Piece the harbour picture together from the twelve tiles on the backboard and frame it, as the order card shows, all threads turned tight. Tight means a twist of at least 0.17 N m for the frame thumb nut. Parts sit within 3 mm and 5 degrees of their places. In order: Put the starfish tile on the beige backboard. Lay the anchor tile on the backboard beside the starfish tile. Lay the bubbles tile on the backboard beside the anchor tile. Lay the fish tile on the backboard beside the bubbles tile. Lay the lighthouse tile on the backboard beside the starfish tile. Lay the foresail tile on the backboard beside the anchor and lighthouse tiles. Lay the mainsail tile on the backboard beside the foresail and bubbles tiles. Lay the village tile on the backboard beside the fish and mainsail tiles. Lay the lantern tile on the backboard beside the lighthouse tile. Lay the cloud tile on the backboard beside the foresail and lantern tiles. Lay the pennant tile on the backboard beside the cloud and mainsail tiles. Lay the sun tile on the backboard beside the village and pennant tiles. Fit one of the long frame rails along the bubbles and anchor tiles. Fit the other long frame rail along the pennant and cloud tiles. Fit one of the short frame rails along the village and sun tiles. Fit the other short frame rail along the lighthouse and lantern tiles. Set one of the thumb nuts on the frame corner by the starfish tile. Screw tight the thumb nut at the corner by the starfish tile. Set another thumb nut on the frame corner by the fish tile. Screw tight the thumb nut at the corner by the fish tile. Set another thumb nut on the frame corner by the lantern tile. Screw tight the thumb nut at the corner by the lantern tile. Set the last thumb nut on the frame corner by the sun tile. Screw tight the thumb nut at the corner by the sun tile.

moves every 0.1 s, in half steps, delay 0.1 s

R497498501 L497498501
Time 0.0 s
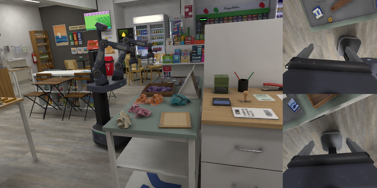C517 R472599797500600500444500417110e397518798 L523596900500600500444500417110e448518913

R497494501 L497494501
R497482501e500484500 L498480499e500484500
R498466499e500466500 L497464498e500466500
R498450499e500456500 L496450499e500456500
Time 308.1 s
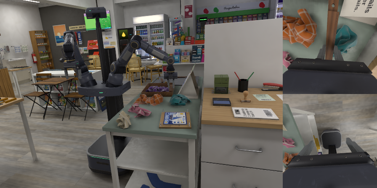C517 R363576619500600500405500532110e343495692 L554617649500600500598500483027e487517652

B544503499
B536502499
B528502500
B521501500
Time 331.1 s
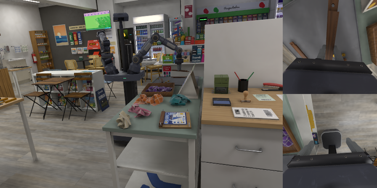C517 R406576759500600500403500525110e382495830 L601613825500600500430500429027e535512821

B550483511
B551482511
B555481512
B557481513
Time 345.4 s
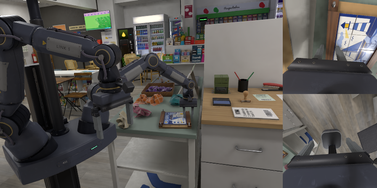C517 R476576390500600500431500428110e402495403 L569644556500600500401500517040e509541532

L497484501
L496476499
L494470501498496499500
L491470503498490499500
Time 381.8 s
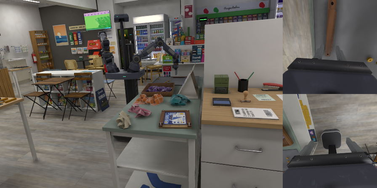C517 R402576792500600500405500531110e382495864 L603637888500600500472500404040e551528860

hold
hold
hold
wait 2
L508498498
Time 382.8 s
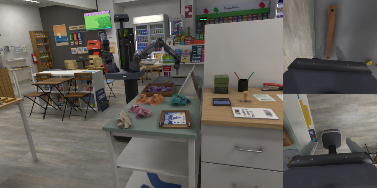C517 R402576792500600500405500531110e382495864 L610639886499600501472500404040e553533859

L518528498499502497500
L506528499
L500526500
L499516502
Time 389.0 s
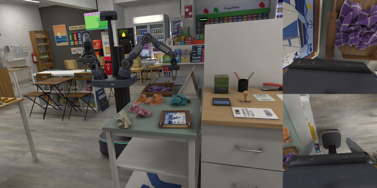C517 R377576688500600500405500531110e357495761 L575617742500600500403500523027e511512748

B577506500
B576506500
B578506500
B577505500
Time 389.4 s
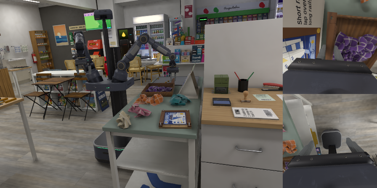C517 R370576656500600500405500531110e349495729 L567617710500600500403500523027e503512716

B576505500
B577506500
B576506500
B575506500
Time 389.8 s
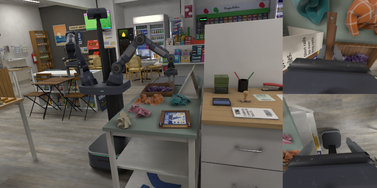C517 R363576629500600500405500531110e343495705 L560617682500600500403500523027e498512693

B571505500
B570505500
B569505500
B565505500
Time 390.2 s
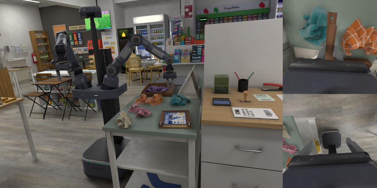C517 R356576599500600500405500531110e336495675 L553617652500600500403500523027e490512662

B562505500
B560505500
B556505500
B554504500
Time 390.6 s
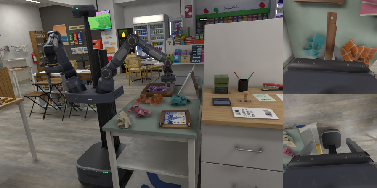C517 R349576573500600500405500531110e330495649 L547617626500600500403500523027e484512636

B551504500
B547503500
B543503500
B538503500
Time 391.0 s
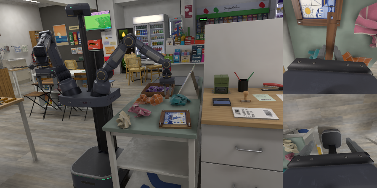C517 R344576550500600500405500531110e324495623 L541617604500600501403500523027e478512611

B535503500
B529502500
B525502500
B521502500
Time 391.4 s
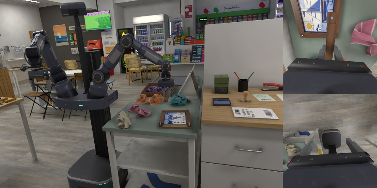C517 R341576538500600500405500531110e321495611 L538617591500600500403500523027e475512598

B517501501
B511501500
B507500500
hold
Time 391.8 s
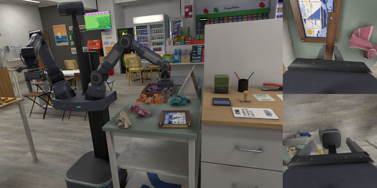C517 R340576533500600500405500531110e319495605 L537617586500600500403500523027e473512593

hold
hold
hold
hold
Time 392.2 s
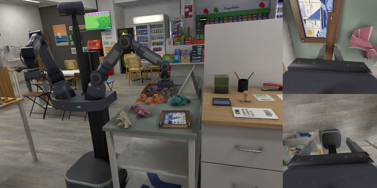C517 R340576533500600500405500531110e319495605 L537617586500600500403500523027e473512593

hold
hold
L499498497500504500500
L502500489500512500500
L507502468500532500500
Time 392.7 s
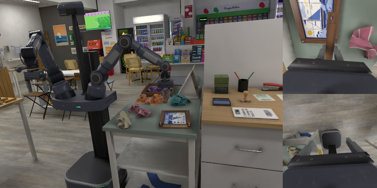C517 R340576533500600500405500531110e319495605 L537617585500600500403500525027e473512593

L513506446500552500500
L519512426500570500500
L521520415500582500500
L521528408498588499500
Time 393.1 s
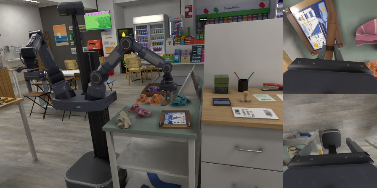C517 R340576533500600500405500531110e319495605 L541620570500600501427499568027e478518589

L522534406498588499500
L523542409498588499500
L522546411500586500500
L519546421500576500500
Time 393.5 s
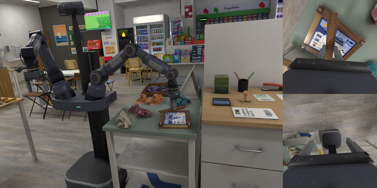C517 R340576532500600500405500531110e319495605 L545628553500600500475499597027e484528584

L516540436498562499500
L510526461498542499500
L504512483498520499500
L500502493498508499500
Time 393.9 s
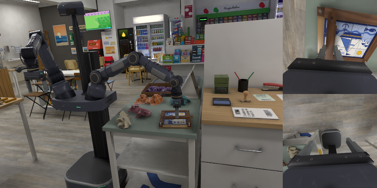C517 R340576532500600500405500531110e319495605 L548635541500600501515499599027e488541578

hold
hold
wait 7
L495498497
L488498489
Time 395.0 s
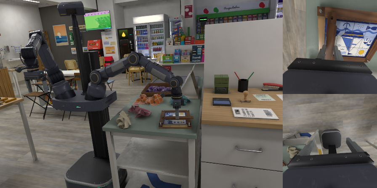C517 R340576533500600500405500531110e319495605 L548636540500600500517500599027e489542578

L481498475
L475498466
L477500470
L483502482
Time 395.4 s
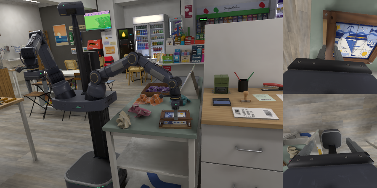C517 R340576533500600500405500531110e319495605 L545636535500600500517500599027e487542575

L493506493
L496510499
L499512502
L499514502
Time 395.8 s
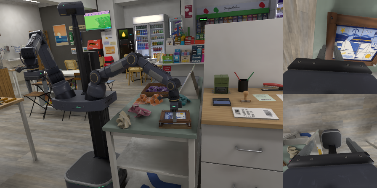C517 R340576533500600500405500531110e319495605 L543637532500600500517500599027e487542574

L499514502
L498512499500500500500
L498512499
L497512501
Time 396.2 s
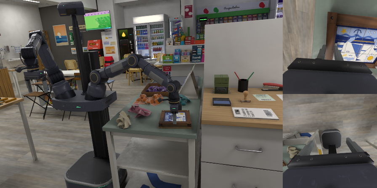C517 R340576533500600500405500531110e319495605 L543641532500600500517500599027e487545573

L499512502
L499510502
L499504502
L499500502
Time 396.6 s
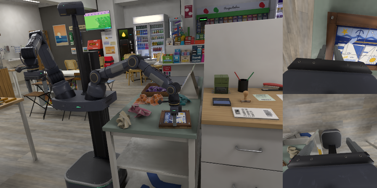C517 R340576533500600500405500531110e319495605 L543644532500600500517500599027e488547573

hold
hold
L499500502500500500510
L499500502500500500508
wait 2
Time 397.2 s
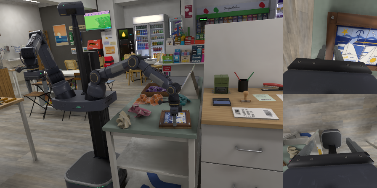C517 R340576533500600500405500531110e319495605 L543644532500600500517500599035e488547573

hold
hold
L498496503
L498494503
L499486502
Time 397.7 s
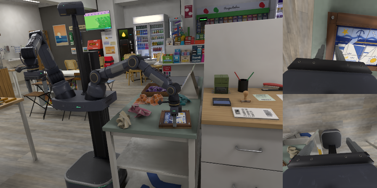C517 R340576532500600500405500531110e319495605 L543644532500600500517500599035e488547573

L501478503
L498470503500498500500
L494470506500494500500
L487470508500482500500
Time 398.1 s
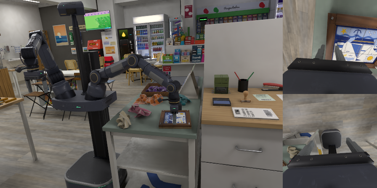C517 R340576533500600500405500531110e319495605 L543639532500600501515499599035e487543573

L477470516500464500500
L467466524500446500500
L457462529500432500500
L452460532500422500500
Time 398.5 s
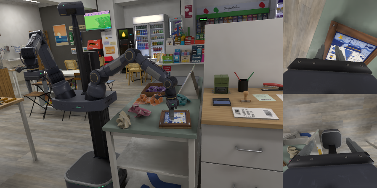C517 R340576533500600500405500531110e319495605 L537632536500600500479500598035e482532575

L449462533500418500500
L448464535500418500500
L449466533500418500500
L449468536500416500500
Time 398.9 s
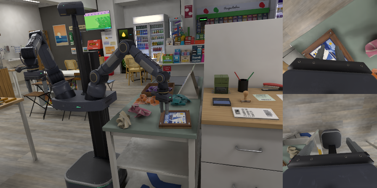C517 R340576533500600500405500531110e319495605 L527626542500600500433500574035e476522577

L450472534500420500500
L454476529500428500500
L462480525500440500500
L473486518499458502500
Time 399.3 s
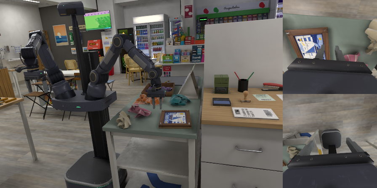C517 R340576533500600500405500531110e319495605 L517620549501600500403501523035e465510580

L485490512499474502500
L493494507502488501500
hold
L499498502500500500500
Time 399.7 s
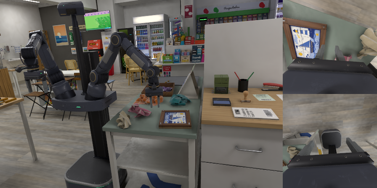C517 R340576533500600500405500531110e319495605 L515619550500600501401500511035e464509581

hold
hold
B499500500
B495500500
B490499500
